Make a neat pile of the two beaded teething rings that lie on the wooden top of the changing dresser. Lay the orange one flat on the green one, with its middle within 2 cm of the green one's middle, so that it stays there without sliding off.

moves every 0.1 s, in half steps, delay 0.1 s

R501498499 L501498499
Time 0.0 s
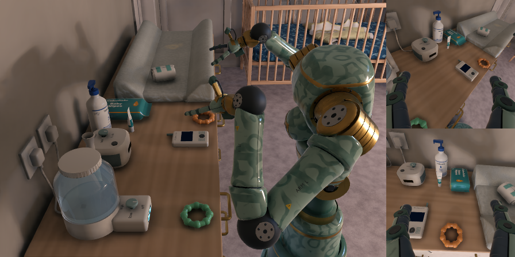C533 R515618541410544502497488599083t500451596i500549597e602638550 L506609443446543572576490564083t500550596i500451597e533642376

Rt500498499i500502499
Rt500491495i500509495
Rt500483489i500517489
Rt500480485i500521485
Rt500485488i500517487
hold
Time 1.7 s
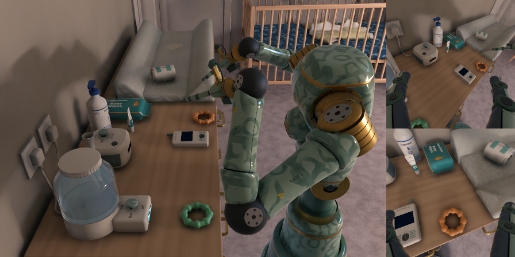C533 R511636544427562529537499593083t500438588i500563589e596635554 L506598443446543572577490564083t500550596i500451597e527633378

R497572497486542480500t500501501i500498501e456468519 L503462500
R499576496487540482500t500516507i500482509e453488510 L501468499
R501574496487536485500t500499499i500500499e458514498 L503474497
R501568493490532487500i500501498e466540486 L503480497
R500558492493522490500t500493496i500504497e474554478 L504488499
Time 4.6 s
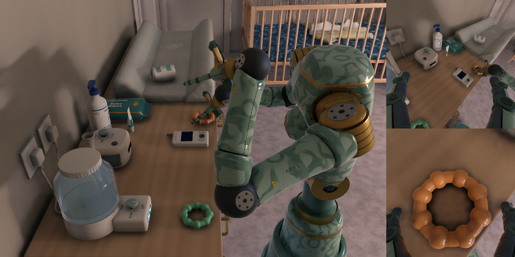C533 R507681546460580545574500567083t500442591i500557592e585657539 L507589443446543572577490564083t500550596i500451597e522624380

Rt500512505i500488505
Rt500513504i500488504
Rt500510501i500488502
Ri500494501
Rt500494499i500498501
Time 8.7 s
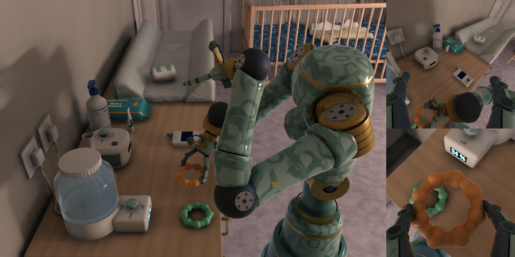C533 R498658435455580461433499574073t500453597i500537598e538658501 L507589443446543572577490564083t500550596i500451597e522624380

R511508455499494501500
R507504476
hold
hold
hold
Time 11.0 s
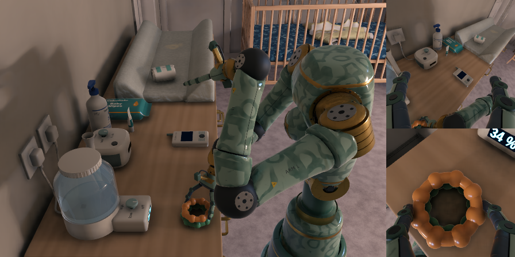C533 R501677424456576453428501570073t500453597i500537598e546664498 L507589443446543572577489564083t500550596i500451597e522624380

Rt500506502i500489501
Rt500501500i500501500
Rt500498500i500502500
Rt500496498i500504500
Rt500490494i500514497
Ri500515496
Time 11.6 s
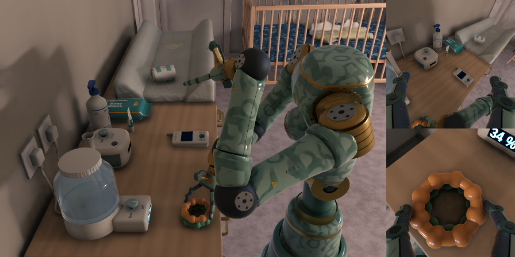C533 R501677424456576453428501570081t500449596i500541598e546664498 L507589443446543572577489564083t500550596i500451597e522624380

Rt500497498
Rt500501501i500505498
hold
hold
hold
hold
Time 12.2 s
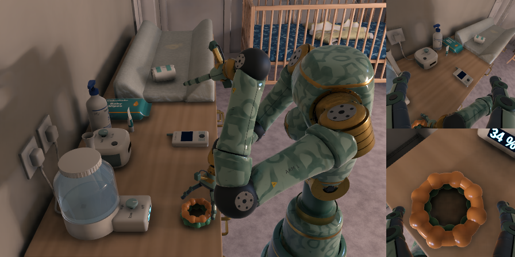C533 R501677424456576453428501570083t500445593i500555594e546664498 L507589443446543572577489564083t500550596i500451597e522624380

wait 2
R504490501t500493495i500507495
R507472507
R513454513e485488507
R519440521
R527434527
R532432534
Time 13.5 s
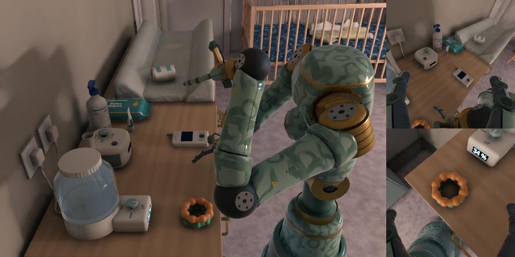C533 R510655434456576453428501570083t500438588i500562589e542661502 L507589443446543572577490564083t500550596i500451597e522624380

R501498501
hold
hold
hold
hold
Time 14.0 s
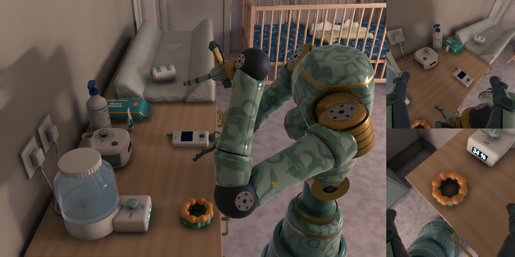C533 R510654434456576453428501570083t500438588i500562589e542661502 L507589443446543572577489564083t500550596i500451597e522624380

hold
hold
hold
hold
hold
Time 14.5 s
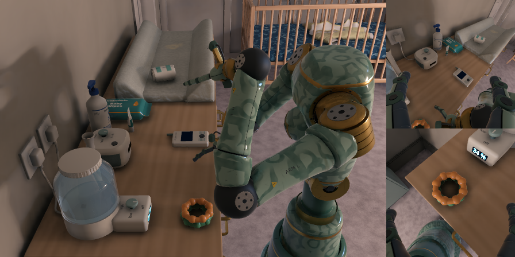C533 R510654434456576453428501570083t500438588i500562589e542661502 L507589443446543572577490564083t500550596i500451597e522624380

done
